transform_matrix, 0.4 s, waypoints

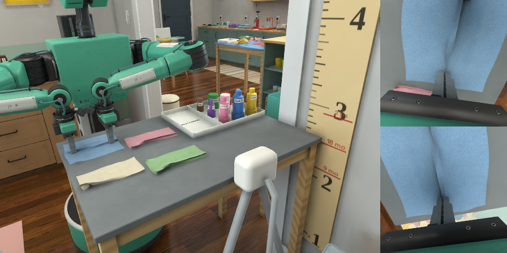R 377 -207 13, 0 0 -100, 100 -5 0, 2. L 388 -66 13, 1 0 -100, -100 4 -1, 2. Base. Camera 1374 -317 489, -77 49 -41, 55 83 -5
right matrix: 0.054 0.999 -0.002 0.377 0.999 -0.054 0.000 -0.207 0.000 -0.002 -1.000 0.013; gripper: 0.002
left matrix: -0.045 -0.999 0.005 0.388 -0.999 0.045 -0.005 -0.066 0.005 -0.006 -1.000 0.013; gripper: 0.002
base: 0.000 0.000 0.000

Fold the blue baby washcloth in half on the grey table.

right matrix: 0.054 0.998 -0.014 0.377 0.999 -0.054 0.000 -0.207 -0.001 -0.014 -1.000 0.026; gripper: 0.001
left matrix: -0.042 -0.999 -0.006 0.388 -0.999 0.042 -0.002 -0.066 0.002 0.006 -1.000 0.025
base: 0.000 0.000 -0.001
